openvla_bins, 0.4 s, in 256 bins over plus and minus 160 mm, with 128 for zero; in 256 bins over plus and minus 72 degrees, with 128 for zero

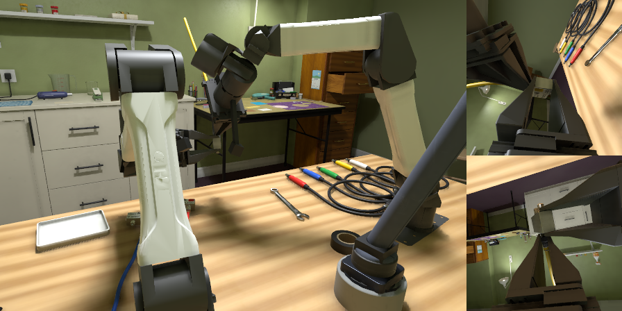R -38 -57 758, -35 33 88, -91 11 -40, 11. L -43 -27 739, 84 -14 52, 6 98 16, 27. Camera 363, 2 -95 -31

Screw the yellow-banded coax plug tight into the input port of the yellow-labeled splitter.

132 128 128 128 131 130 132 129 128 129 128 127 128 58
